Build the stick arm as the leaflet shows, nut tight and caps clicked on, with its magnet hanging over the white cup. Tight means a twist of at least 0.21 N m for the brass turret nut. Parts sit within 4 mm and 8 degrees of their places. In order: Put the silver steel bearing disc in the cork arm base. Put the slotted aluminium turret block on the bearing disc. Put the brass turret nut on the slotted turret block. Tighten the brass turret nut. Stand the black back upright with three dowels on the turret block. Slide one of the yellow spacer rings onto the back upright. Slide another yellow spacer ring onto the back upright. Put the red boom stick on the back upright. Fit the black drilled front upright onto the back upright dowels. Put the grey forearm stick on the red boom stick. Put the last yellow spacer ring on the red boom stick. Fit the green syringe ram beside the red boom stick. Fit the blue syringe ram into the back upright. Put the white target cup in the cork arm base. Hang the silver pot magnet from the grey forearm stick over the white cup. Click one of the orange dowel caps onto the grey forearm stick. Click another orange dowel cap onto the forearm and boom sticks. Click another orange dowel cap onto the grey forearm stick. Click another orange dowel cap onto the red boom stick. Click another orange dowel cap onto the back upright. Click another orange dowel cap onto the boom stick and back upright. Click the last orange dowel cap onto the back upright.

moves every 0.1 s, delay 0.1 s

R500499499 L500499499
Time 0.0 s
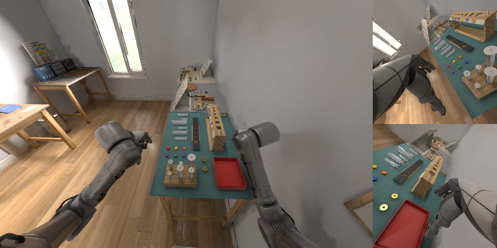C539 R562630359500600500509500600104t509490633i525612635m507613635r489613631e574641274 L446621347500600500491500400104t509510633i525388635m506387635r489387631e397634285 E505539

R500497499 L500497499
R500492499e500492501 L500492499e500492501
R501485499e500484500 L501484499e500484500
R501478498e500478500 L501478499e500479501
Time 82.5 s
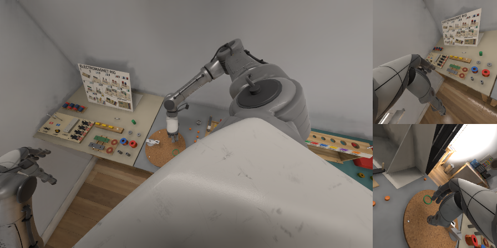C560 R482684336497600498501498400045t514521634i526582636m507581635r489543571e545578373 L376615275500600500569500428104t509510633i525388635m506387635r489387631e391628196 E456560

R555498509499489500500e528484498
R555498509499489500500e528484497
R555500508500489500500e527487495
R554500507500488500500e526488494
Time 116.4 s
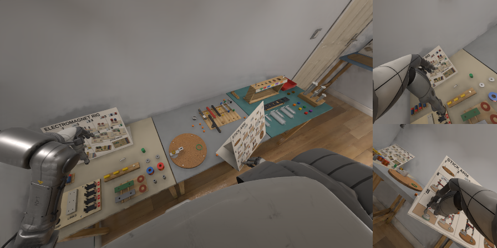C552 R593701325455577545446436555000t520557630i527560637m505541627r489547560e630603250 L397617312500600500540500409104t509510633i525388635m506387635r489387631e383630234 E476552

R493499506501501501500t501519488i492479490e499502505
R492499507501502501500t501519489i492480491e498502503
R491499508500503500500t502520488
R490499508500504500500t502520488i492478490
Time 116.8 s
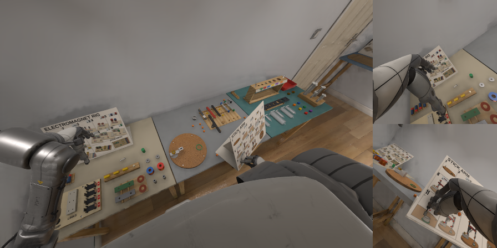C552 R589701329455576547447435555000t520557629i528560637m505541627r489547560e629605251 L397617312500600500540500409104t509510633i525388635m506387635r489387631e383630234 E476552

R489499508500504500500t502520488
R489499508500504499500t502520488
R489499508500505499500t501519488
R490498508500505500500t501519489i491480491
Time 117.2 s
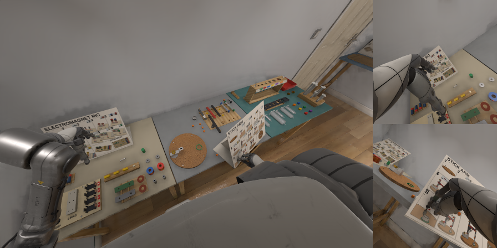C552 R585701333458577549450436558000t520558629i529558636m505541627r489547560e628606250 L397618312500600500540500409104t509510633i525388635m506387635r489387631e383630234 E476552

R490499509500505500500t501519488
R490499510501505500500t501519488
R490499509501505500500t501519489
R490499509500504500500t501519489
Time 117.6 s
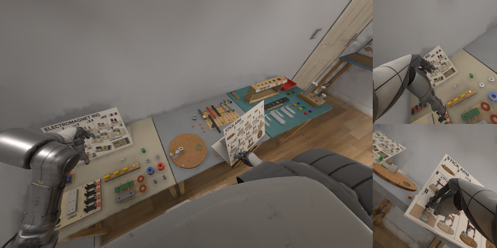C552 R582701337462577552455436562000t520559629i530556636m505541627r489547560e625610247 L397618312500600500540500409104t509510633i525388635m506387635r489387631e383630234 E476552

R491499510500505500500t501519489
R491499510500505500500t501517490i491483492
R493499507500504500500t501515491i491483493m500500501
Rt501515491i490484493m500500501
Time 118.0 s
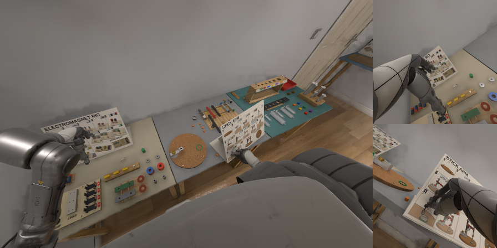C552 R578701342465577554459436565000t520559629i531556636m505541627r489547560e622614244 L397618312500600500540500409104t509510633i525388635m506387635r489387631e383630234 E476552

Rt501515491i491485493r500500501
Rt500511494i492485493m500501500
Rt500513493i494480492r500499501
Rt501514492i492482492m500500499
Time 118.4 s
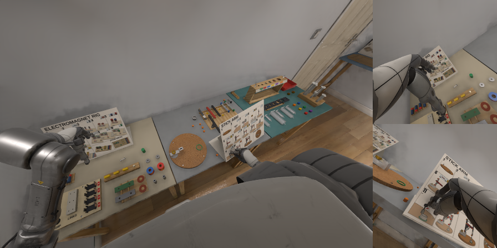C552 R577701343466577555460436565000t520559629i529558636m505541628r489547561e621615243 L397618312500600500540500409104t509510633i525388635m506387635r489387631e383630234 E476552

Rt501518490i492479491m500498499
Rt501518489i492477490m500498499
Rt501517490i491480491r500501499
Rt500512493i491486494m500501500r500501500
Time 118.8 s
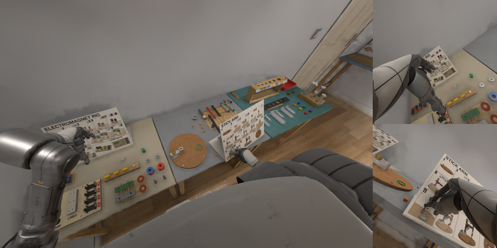C552 R577701343466577555460436565000t521561628i531555636m505541628r489546561e621615243 L397618312500600500540500409104t509510633i525388635m506387635r489387631e383631234 E476552

Rt500511493
Rt500512492i491485493
Rt501515491i492481492m500499500
Rt501517490i491479491m500498499
R503498490t501518489i493477490m500498499r500500499
